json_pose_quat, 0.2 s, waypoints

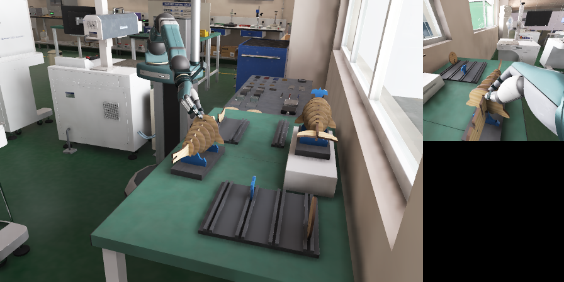R 597 647 162, -5 67 -74, 99 13 5, 0, tips 16 39 125, 16 55 126, 7 44 64. Base. Camera 1524 1250 541, -79 -47 -40, -53 85 3
{"arm": {"position": [0.597, 0.647, 0.162], "rotation": [0.256, -0.610, -0.706, -0.254], "gripper": 0.000, "thumb": [0.016, 0.039, 0.125], "index": [0.016, 0.055, 0.126], "middle": [0.007, 0.044, 0.064]}, "base": [0.000, 0.000, 0.000]}

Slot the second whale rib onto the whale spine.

{"arm": {"position": [0.597, 0.647, 0.150], "rotation": [0.256, -0.609, -0.706, -0.255], "thumb": [0.017, 0.047, 0.123], "index": [0.017, 0.047, 0.123]}}
